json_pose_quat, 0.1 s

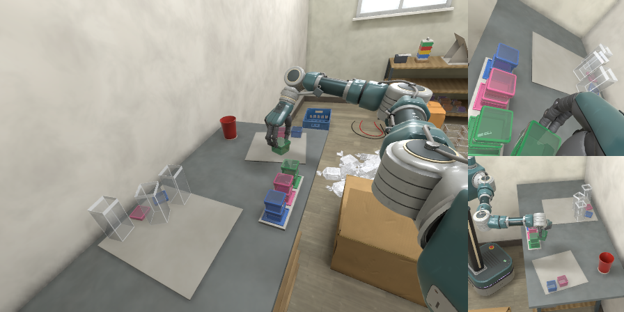R 147 -613 157, 0 3 -100, 84 53 2, 49, tips 15 14 124, 24 78 125, 6 78 125, -10 43 56, -22 42 51. Base. Camera 339 59 577, -2 -83 -56, -99 11 -13
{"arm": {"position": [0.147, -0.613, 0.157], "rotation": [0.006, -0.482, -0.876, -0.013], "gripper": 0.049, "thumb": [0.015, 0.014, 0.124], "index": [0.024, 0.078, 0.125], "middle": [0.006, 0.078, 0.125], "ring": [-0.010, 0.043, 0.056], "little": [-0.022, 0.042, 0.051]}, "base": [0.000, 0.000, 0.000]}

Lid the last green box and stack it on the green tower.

{"arm": {"position": [0.146, -0.571, 0.172], "rotation": [0.012, -0.368, -0.930, -0.013], "gripper": 0.034, "thumb": [0.019, 0.059, 0.108], "index": [0.022, 0.055, 0.119], "middle": [0.005, 0.056, 0.118], "ring": [-0.011, 0.043, 0.056], "little": [-0.021, 0.041, 0.051]}}
